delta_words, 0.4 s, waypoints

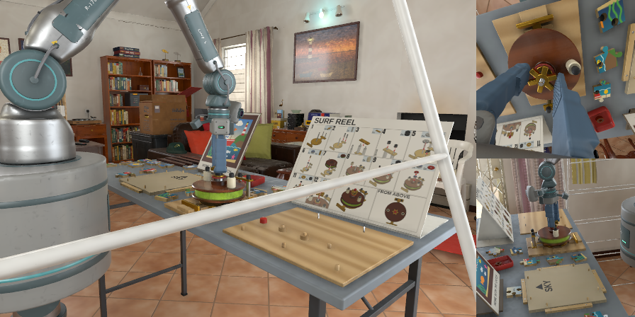R -60 194 1021, -2 100 0, -20 -1 98, 45. Base. Camera 1111, 0 16 99, 100 -1 0

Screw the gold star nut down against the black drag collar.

R right 20 near 5 tipnear 1 cw 55 tipright 1 close 9 B500500500
